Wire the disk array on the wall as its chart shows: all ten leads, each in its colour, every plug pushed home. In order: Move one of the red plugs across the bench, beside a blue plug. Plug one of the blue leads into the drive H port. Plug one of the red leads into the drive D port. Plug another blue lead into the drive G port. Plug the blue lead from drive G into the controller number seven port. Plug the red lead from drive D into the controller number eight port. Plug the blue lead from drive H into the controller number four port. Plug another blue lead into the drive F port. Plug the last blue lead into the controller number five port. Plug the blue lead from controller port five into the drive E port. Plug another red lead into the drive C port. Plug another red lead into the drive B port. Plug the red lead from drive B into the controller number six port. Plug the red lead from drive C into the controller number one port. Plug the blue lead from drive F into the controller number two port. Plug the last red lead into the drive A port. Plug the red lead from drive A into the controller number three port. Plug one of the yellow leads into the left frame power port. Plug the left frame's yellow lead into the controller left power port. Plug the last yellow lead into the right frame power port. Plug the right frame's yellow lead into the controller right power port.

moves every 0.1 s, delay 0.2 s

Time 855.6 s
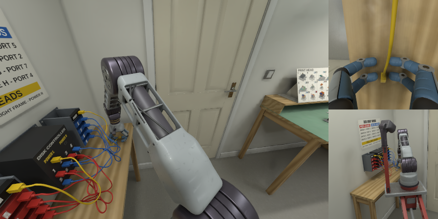C530 R426644397502599488401500484023t518480631i518519631m482519631r482480630e470523347

R501484505479496497500
R502490506484488497500
R504495507490481497500
R505498506495475498500
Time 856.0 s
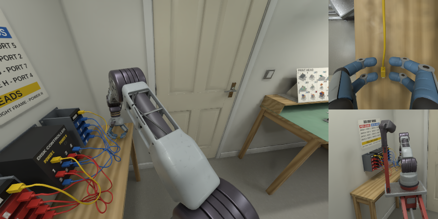C530 R426636398508591459402500479023t518480631i518519631m482519631r482480630e469536354

R505500506497474499500
R504500505498478499500
R502501504499485499500
R501500502500492499500
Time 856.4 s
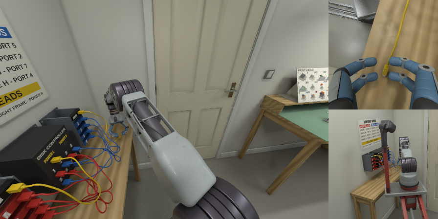C530 R429636400522589459413499451023t518480631i518519631m482519631r482480630e465544355

hold
hold
hold
hold
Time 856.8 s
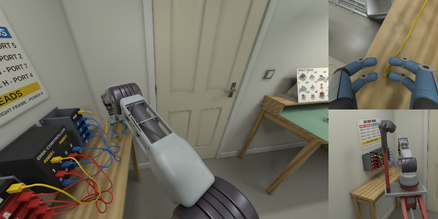C530 R429636401527588462419500442023t518480631i518519631m482519631r482480630e464545355

R501502499501500501500
R501504497502500502500
R501505495504500504500
R501507493507500505500
R501507492511500507500
R501507492513500509500
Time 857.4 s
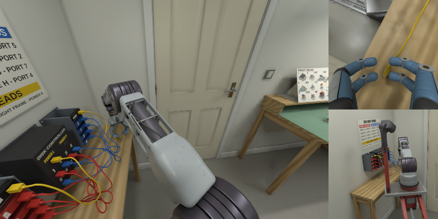C530 R429638400524591465419499442023t518480631i518519631m482519631r482480630e466538353

R501506493514500510500
R500507494513500510500
R500507495512500509500
R500507496511500508500
